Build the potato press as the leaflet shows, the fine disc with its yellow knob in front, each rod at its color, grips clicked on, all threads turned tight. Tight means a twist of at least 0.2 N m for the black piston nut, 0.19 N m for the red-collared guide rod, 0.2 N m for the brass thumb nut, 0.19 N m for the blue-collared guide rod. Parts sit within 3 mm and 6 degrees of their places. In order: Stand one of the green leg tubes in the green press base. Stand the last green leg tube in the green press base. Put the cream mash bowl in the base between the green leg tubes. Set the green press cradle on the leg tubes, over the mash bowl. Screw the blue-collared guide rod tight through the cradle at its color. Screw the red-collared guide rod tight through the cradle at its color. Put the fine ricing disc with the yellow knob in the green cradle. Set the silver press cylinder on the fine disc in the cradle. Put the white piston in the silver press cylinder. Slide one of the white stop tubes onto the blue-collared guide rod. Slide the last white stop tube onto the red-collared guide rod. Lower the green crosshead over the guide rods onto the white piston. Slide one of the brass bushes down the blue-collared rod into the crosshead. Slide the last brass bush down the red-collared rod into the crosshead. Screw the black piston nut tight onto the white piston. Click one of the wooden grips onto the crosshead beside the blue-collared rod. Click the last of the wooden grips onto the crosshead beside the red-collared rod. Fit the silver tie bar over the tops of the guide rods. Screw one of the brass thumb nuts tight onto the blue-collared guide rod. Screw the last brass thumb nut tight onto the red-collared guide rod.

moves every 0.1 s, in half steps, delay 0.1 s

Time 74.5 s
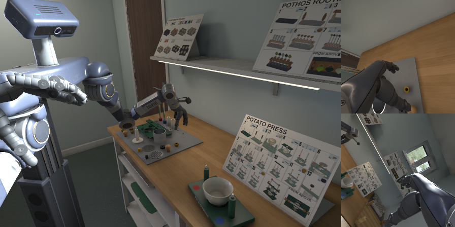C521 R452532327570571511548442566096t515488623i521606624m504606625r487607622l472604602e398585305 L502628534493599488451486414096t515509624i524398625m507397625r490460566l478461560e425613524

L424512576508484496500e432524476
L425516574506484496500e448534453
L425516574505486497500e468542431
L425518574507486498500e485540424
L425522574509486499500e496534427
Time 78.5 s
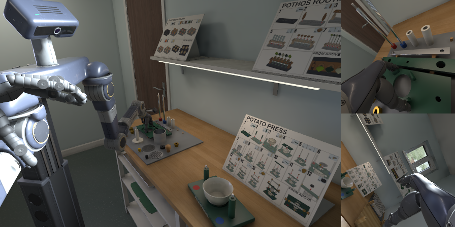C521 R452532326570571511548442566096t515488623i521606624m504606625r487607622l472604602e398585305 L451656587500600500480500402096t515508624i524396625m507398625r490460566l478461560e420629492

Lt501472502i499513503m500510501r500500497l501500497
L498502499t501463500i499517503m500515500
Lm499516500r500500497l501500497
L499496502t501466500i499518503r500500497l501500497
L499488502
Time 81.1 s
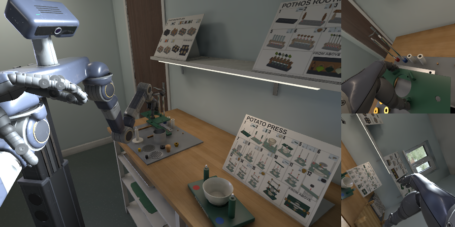C521 R452532327570571511548442566096t515488623i521606624m504606625r487607622l472604602e398585305 L468629577499600500482500402093t515505624i524397625m506397625r490457556l478458551e428626501

L556506411501502498500
L555504411e492508472
L553502410500504500500
L551500409
L549498407498506499500
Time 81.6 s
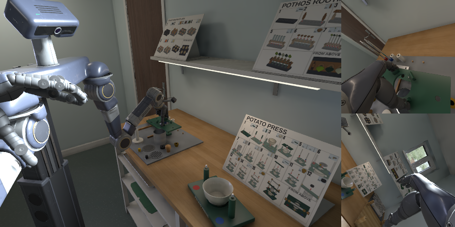C521 R452532327570571511548442566096t515488623i521606624m504606625r487607622l472604602e398585305 L483631555500600501481501402093t515505624i524397625m506397625r490457556l478458551e427628493

L548496406498506499500
L546494406498506499500
L546492406500506500500
L544490405500506500500t500467500m500517500
L544490405498506499500
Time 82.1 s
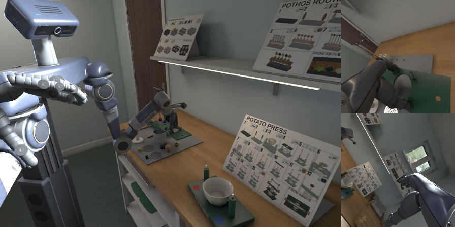C521 R452532326570571511548442566096t515488623i521606624m504606625r487607622l472604602e398585305 L498631525500600501475501403093t515505624i524397625m506397625r490457556l478458551e431628490

L542490404498506499500
L539488406500506500500
L535488419500506500500e544494468
L529490430e536498440
L527492429497504501500e531496432
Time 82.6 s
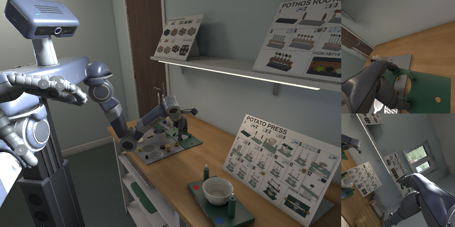C521 R452533327570571511548442566096t515488623i521606624m504606625r487607622l472604602e398585305 L509629500500600501471501404093t514505624i524397625m507398625r490457556l478458551e442626484

L531488420498506499500e530490428
L535488406498508499500e531486424
L537488401500508500500e531480426
L535488400500506500500e531476432
L535486400500506500500t502466500e531472438
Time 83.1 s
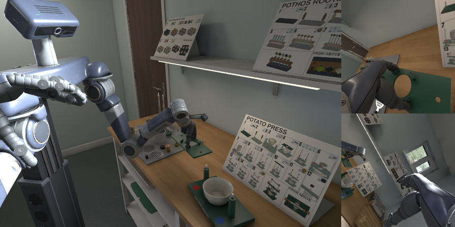C521 R452533326570571511548442566096t515488623i521606624m504606625r487607622l472604602e397585305 L518627478500600500466500406093t514505624i524397625m507398625r490457556l478458551e448623467

L534488402500506500500e529470442
L534488404499506497500e522466433
L534490404499504497500e514460420
L532492401500504500500e512452420
L532496401500506500500e517450434
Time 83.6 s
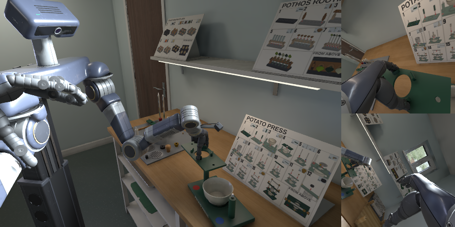C521 R452533326570571511548442566096t515488623i521606624m504606625r487607622l472604602e397585305 L529625447500600501461500408093t514505624i524397625m507398625r490457556l478458551e455611444

L534498404
L532500409498502499500
L525502424t503467500
L518506445499502497500
L509512471
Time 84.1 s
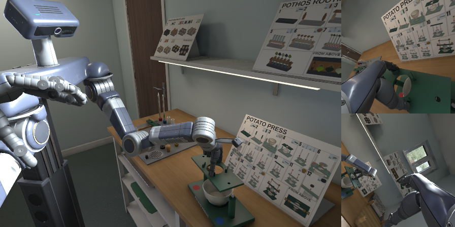C521 R452533326570571511548442566096t515488623i521606624m504606625r487607622l472604602e397585305 L538626422499600501459500409093t515505624i524397625m507398625r490457556l478458551e461598433

L501514490
L498508499
hold
hold
hold
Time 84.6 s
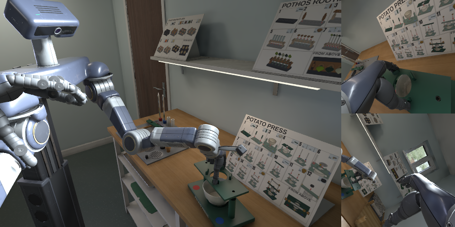C521 R452533326570571511548442566096t515488623i521606624m504606625r487607622l472604602e397585305 L539629419500600500458500409093t516505624i524397625m507398625r490457556l478458551e461598433

hold
hold
L496494505
Lt500466500
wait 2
L499500504499502502500
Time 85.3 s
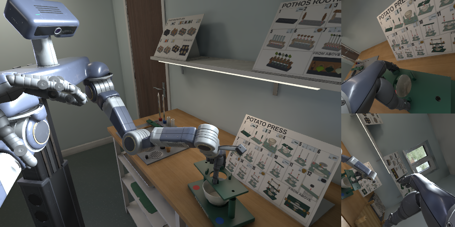C521 R452533326570571511548442566096t515488623i521606624m504606625r487607622l472604602e397585305 L539629419500600500458500409093t515505624i524397625m507398625r490457556l478458551e461598433

L498504506
L498504506
L499504504
L497502503
L497502503
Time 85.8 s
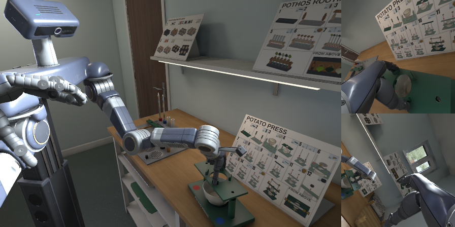C521 R452533326570571511548442566096t515488623i521606624m504606625r487607622l472604602e397585305 L539631420499600500457500410093t515505624i524397625m507398625r490457556l478458551e461599434

L497504501
L497508501
L497510503
L497508503
L497506503
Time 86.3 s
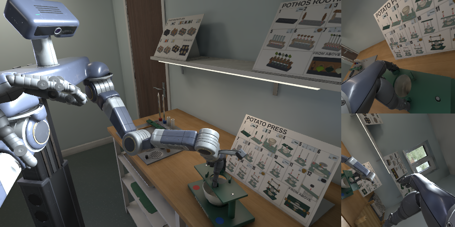C521 R452533326570571511548442566096t515488623i521606624m504606625r487607622l472604602e397585305 L539634420499600500458500409093t515505624i524397625m507398625r490457556l478458551e460600434

L497504503
hold
L499498502
hold
hold
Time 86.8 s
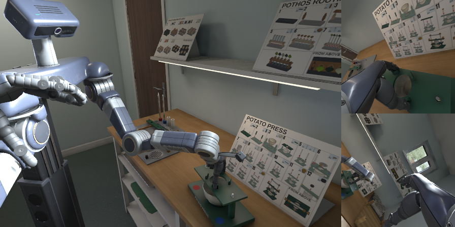C521 R452533326570571511548442566096t515488623i521606624m504606625r487607622l472604602e397585305 L539635420499600500458500409093t515505624i524397625m506398625r490457556l478458551e460600434

L497498503t501475502i500513503m500512501
Lt500492501i500504501m500504500
Lt500501500i500499500m500499500
Lt500502500i500498500m500498500
Lt500503500i500498499m500497500
Lt500503499i500498499m500497500
Lt500504499m500498500r500502504l500502504
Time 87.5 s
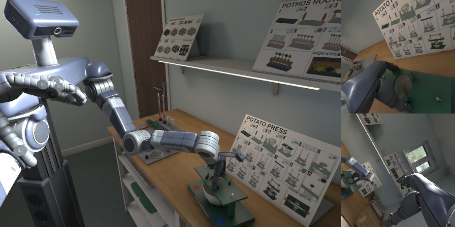C521 R452533326570571511548442566096t515488623i521606624m504606625r487607622l472604602e397585305 L539635420500600500458500409096t515509624i524395625m507395625r490457556l478458551e460600434

Lr500501504l500501503
Lr500502507l501502505
Li499498499r500501504l501501502
Lr500500503l500500502
Li500497499r500500502l500500502
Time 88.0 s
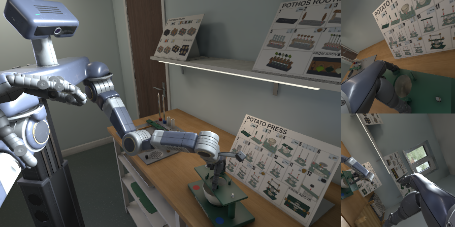C521 R452533326570571511548442566096t515488623i521606624m504606625r487607622l472604602e398585305 L539635420500600500458500409096t514512623i523395625m507393625r490459563l478460556e460600434

Li500497499r500500502
Lr500500502
Li500499500r500500502l500500502
Li500501500
Lr500501501
Ll501500501
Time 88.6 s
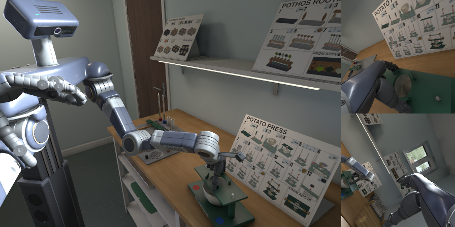C521 R452533326570571511548442566096t515488623i521606624m504606625r487607622l472604602e397585305 L539635420499600500457500409096t514512623i523394624m507393625r490460566l478460559e460600434

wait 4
L497496503
L496488505
L496478511
L491466529500502500500
L483460551500506500500t501497501i500504501m500504500
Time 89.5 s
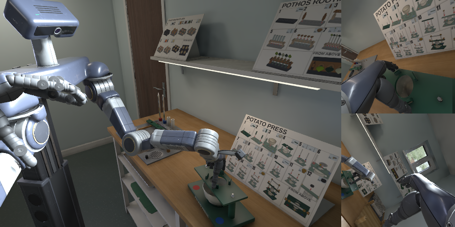C521 R452533326570571511548442566096t515488623i521606624m504606625r487607622l472604602e398585305 L538633421499600500458500409096t514512623i523394624m507393625r490460566l479461560e460600435

L475462576500508500500
L469470593500506500500t500493501i500507501m500504500
L470478599500506500500t500494501i500504501
L471482600500508500500t500487503i500507502m500505501r500500498l500500498
L471486600500508500500t500496500i500504500m500506500r500499500l500501500
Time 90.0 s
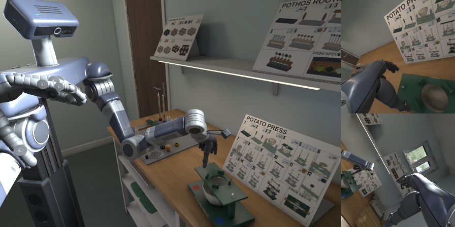C521 R452532326570571511548442566096t515488623i521606624m504606625r487607622l472604602e398585305 L531623444500600500451500413091t515505624i523401625m507398625r490460566l479461560e454613446

L471488600502506501500t500497500i500504500r500500501
L471488600502506501500m500505500r500500501l500500501
L471486602500506500500t500498499i500504499m500505500
L471488602500506500500t500497500i500504500m500505500
L473488603500506500500t500496500i500504500m500505500
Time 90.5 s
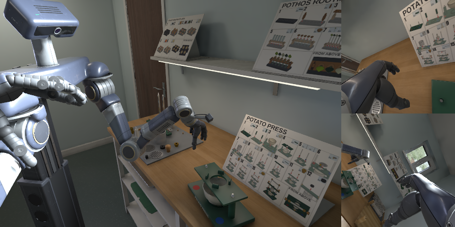C521 R452533326570571511548442566096t515488623i521606624m504606625r487607622l472604602e398585305 L524620472500600500445500416077t515499624i523408625m507407625r490460566l479461560e450620457

L473488603502506501500t500495500i500505500m500505500
L473488601502508501500m500505500
L473488601500508500500t500496500i500505500m500505500
L473488601500506500500t500496500i500505500m500505500e508500521
L473488603500506500500t500496500i500505500m500505500
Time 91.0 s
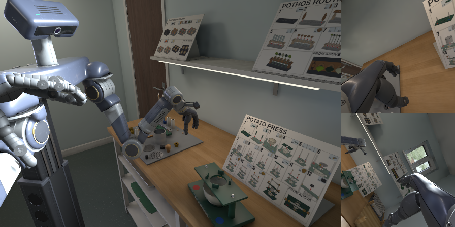C521 R452533326570571511548442566096t515488623i521606624m504606625r487607622l472604602e398585305 L517617497500600500440500420065t515494624i523414625m506414625r490460566l479461560e450622464

L471486600500508500500t500496500i501505500m500505500
L471486600501508498500t500496500i501504500m500505500
L473486603501508498500t500496500i500505500m500505500
L473486603500508500500t500496500m500504500
L471484600502508501500t500496500i500505500m500505500
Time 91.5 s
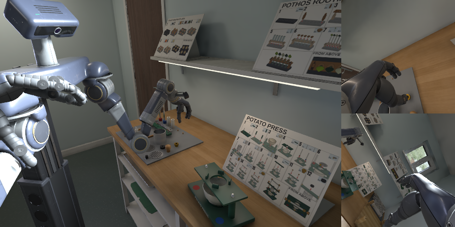C521 R452533326570571511548442566096t515488623i521606624m504606625r487607622l472604602e398585305 L510613527500600500434500425050t515487625i524422625m506422625r490460566l479461560e457619475

L471484600502508501500t500496500
L471486600500508500500t500496500i500505500m500505500
L471484600501508498500t500495500
L470484599501508498500t500495500i500505500m500505500
L470484598500508500500t500495500
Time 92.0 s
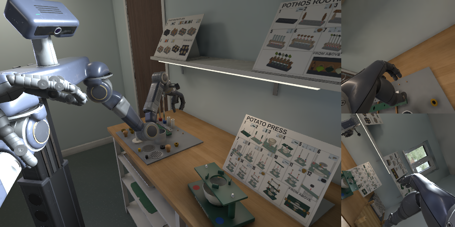C521 R452533326570571511548442566096t515488623i521606624m504606625r487607622l472604602e398585305 L503609552500600500428500430038t515482625i524428625m506428625r490460566l479461560e464613487

L470484598500508500500t500495500i500503500m500503500
L470484599503508499500t500495500
L468484599503508499500t500493498i499504499m500504499r500500499l500500499
L466484596501508498500t500498500i500501500m500501500r499500500l501500500
L466486596501508498500r499500500
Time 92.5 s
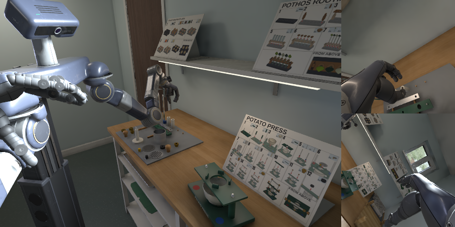C521 R452532327570571511548442566096t515488623i521606624m504606625r487607622l472604602e398585305 L494604582500600500422500437023t516472624i523434625m506434625r490460566l478461559e467599512

L464486598500508500500r500500501l500500501
L462486597502508501500m500499500
L463488595503508499500
L461492593503508499500r500500499
L461494582
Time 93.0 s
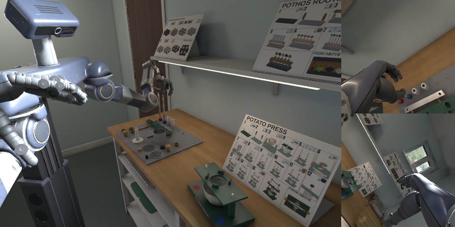C521 R452532327570571511548442566096t515488623i521606624m504606625r487607622l472604602e398585305 L485601610500600500417499444026t515474625i524433625m506433625r490460567l478461560e459584533

L466496567501504498500
L474498546
L485500527
L494500511502500501500
L497498501
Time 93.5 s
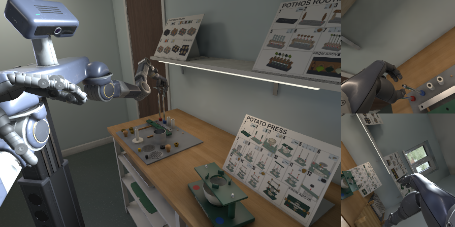C521 R452532327570571511548442566096t515488623i521606624m504606625r487607622l472604602e398585305 L478601623500600499416500446026t515474625i524433625m506433625r490460566l478461560e451576541

hold
hold
hold
hold
L497500497
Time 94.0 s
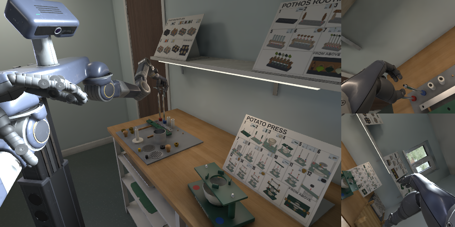C521 R452532327570571511548442566096t515488623i521606624m504606625r487607622l472604602e398585305 L478601624500600500416500446026t515474625i524433625m506433625r490460566l478461560e451576541

hold
hold
hold
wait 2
Le487510502
Le473518506
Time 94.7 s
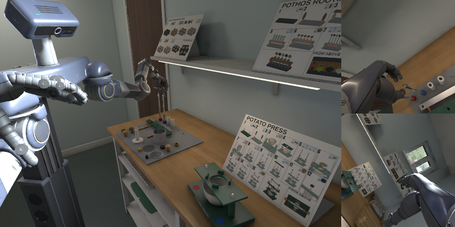C521 R452532327570571511548442566096t515488623i521606624m504606625r487607622l472604602e398585305 L478601623500600500416500446026t515474625i524433625m506433625r490460566l478461560e450577541

Le472516508
Le473514506
hold
hold
hold
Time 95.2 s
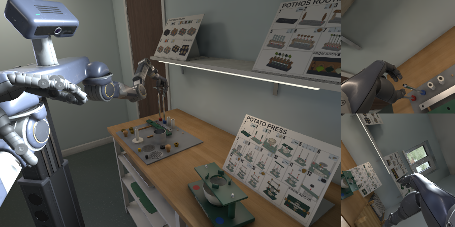C521 R452532327570571511548442566096t515488623i521606624m504606625r487607622l472604602e398585305 L478601623499600500416500446026t515474625i524433625m506433625r490460566l478461560e445580543

L499510497
L499524497
L498544499501500498500
L498560499
L499562497
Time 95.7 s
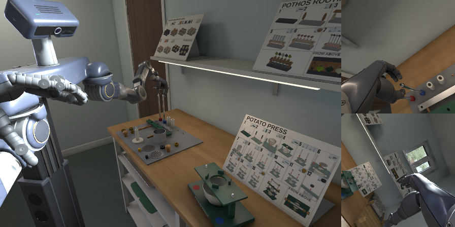C521 R452532327570571511548442566096t515488623i521606624m504606625r487607622l472604602e398585305 L478609623500600500416500446026t515474625i524433625m506433625r490460566l478461560e445585541

L498552499
L498540499
L496530499
L496520499
L496514499
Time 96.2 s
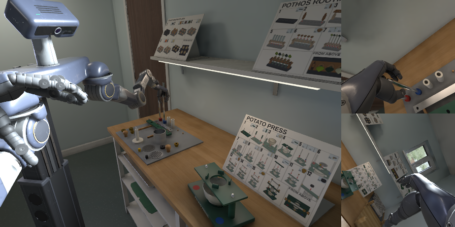C521 R452532327570571511548442566096t515488623i521606624m504606625r487607622l472604602e398585305 L478620623500600500416500446026t515474625i524433625m506433625r490460566l478461560e444589539

L498508499
hold
hold
Lt500495500i500504500m500504500
Lt500494500m500505500
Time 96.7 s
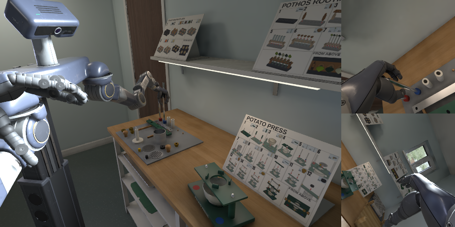C521 R452532327570571511548442566096t515488623i521606624m504606625r487607622l472604602e398585305 L478623623500600500416500446024t515473625i524434625m506434625r490460566l478461560e444590539

Li500505500
Lt500495500i500505500m500505500
Lt500495500i500505500m500505500
Lt500495500i500505500m500505500
Lt500495500i500505500m500505500
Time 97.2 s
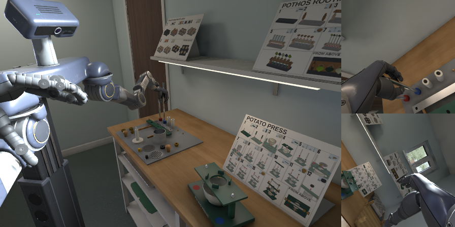C521 R452532327570571511548442566096t515488623i521606624m504606625r487607622l472604602e398585305 L478623623500600500416500446008t516465625i524442625m506441625r490460566l478461560e444590539

Lt499500500i500505500m500501500
Li500506500
Lt500495498i500501499m500502499
Lt501488496i499502498m500505498r500500499l501500498
Lt502485496m499506498r500500497l501500497
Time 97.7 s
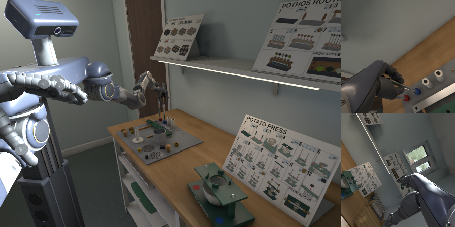C521 R452532327570571511548442566096t515488623i521606624m504606625r487607622l472604602e398585305 L478623623500600500416500446005t515464625i524446625m507442625r490460566l478461560e444590539

L496496499t501488497i499503499
L496490499i499505499m499507497r500500497l501500497
L498484499r500500497
L498470499t501489496i498506498m500508496l501500498
L496464499t501487495m500509496r500500497l500500498
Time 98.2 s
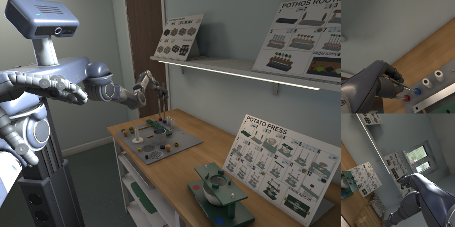C521 R452532327570571511548442566096t515488623i521606624m504606625r487607622l472604602e398585305 L478620623500600500416500446003t516462625i524446625m506443626r490460561l479461555e444589539

L496466499t501486495l500500498
L496476499i499506497r500499497l500500498
L498486499l500499498
hold
hold
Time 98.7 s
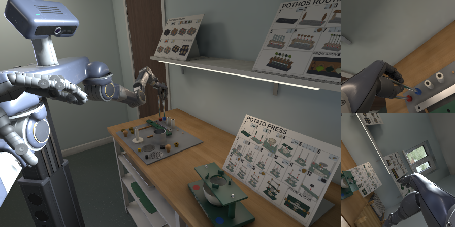C521 R452532327570571511548442566096t515488623i521606624m504606625r487607622l472604602e398585305 L478615623500600500416500446002t516462624i524446625m506443626r490459558l479460552e444587540

Lr500499499l500499499
hold
hold
L497496497r499499499l500499499
hold
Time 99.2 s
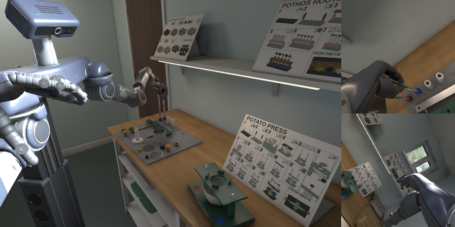C521 R452532327570571511548442566096t515488623i521606624m504606625r487607622l472604602e398585305 L478615623500600500416500446002t516462624i524447625m506443626r490459557l478459551e444587540

L497496497
hold
hold
L497486497
L497470495
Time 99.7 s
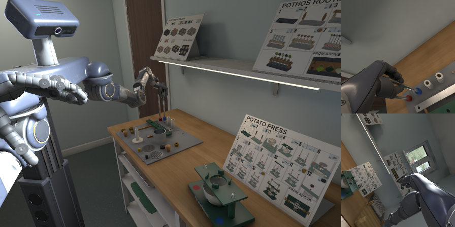C521 R452532327570571511548442566096t515488623i521606624m504606625r487607622l472604602e398585305 L478614623500600500416500446002t516462624i524447625m506443626r490458556l478458551e444587540

L501448490
L505432478500502500500
L512424458
L519426437500502500500
L524438420500504500500
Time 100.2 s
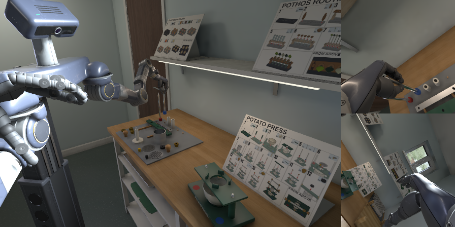C521 R452532327570571511548442566096t515488623i521606624m504606625r487607622l472604602e398585305 L481598614500600501415501447002t516462624i524447625m506443626r490458556l478458551e449586538

L527452410
L529466404498504499500
L530474402498504499500
L530480401498504499500t500486495i499505498m500510495r500499500
L530484401500504500500
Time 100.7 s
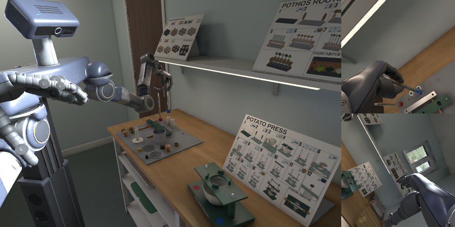C521 R452532327570571511548442566096t515488623i521606624m504606625r487607622l472604602e398585305 L490588588501600501413502450002t516462624i524447625m506443626r490458556l478458551e457594528

L532488401500504500500
L532492403497504501500
L524494421
L517494442498502499500e499516483
L514496452e459522516
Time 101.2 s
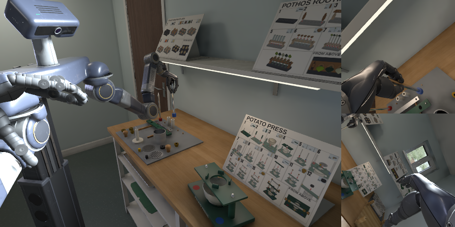C521 R452532326570571511548442566096t515488623i521606624m504606625r487607622l472604602e398585305 L498586565501600501412502453002t516462624i524447624m506443626r490457556l478458551e461600519

L514498452e444522530
L519498435e446516529
L527496412500502500500e453508527
L530498401e465500524
L531498399498502499500e480492521
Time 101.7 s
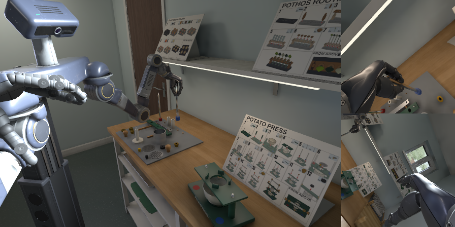C521 R452532327570571511548442566096t515488623i521606624m504606625r487607622l472604602e398585305 L504586545500600502412501453002t516462624i524447625m506443626r490457556l478458551e448604526

L530496401e493484521
L530496402e504476520
L530496402e515468520
L530496401e525462519
L530496401e535458514
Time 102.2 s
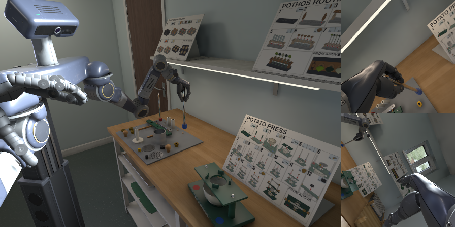C521 R452532327570571511548442566096t515488623i521606624m504606625r487607622l472604602e398585305 L513586517501600502411501454002t516462624i524447624m506443626r490457556l478458551e450596531

L530496401e544450506
L530496402e551446500
L528496402501498498500e558444491
L526496401i498504499e563440483
L528496402e562430476
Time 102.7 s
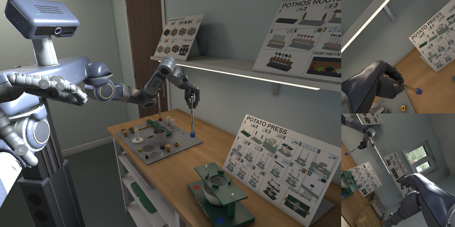C521 R452533327570571511548442566096t515488623i521606624m504606625r487607622l472604602e398585305 L522586489501600503412502453002t516462624i524446625m506443626r490457556l478458551e465581530

L528496402498498499500e560424471
L526494401498496499500e559420462
L526494401e559416448
L526496401500498500500e553414442
Re502500501 L524494401498496499500e546418429
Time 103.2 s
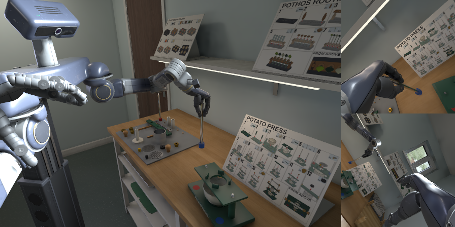C521 R452533326570571511548442566096t515488623i521606624m504606625r487607622l472604602e397585305 L530586461501600503413502451002t516462624i524446625m506443626r490457556l478458551e481558517

L524494401499496497500e540424423
L524498402e532430414
L524496402500498500500e529452406
L524496402498496499500e527484399
L524498402e522500396
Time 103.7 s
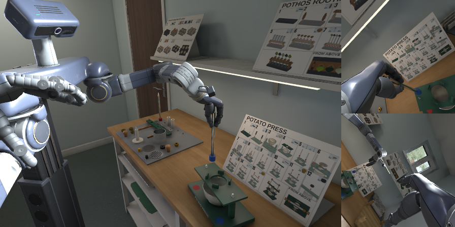C521 R452532326570571511548442566096t515488623i521606624m504606625r487607622l472604602e398585305 L537586436501600503414502448002t516462624i524446625m506443626r490457556l478458551e489544498

L523502404501498498500e513506397
L521506404e505502388
L521506404
L519506409
L515510427
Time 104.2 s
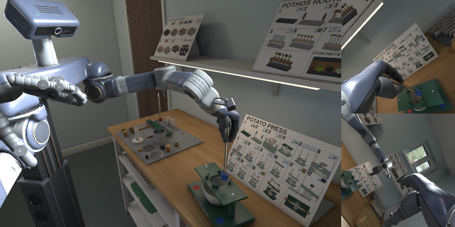C521 R452533326570571511548442566096t515488623i521606624m504606625r487607622l472604602e397585305 L544588405501600503415502447002t516462624i524446625m506443626r490457556l478458551e490545462

L514512446
L507516471
L501518492
L499512502498498499500
hold
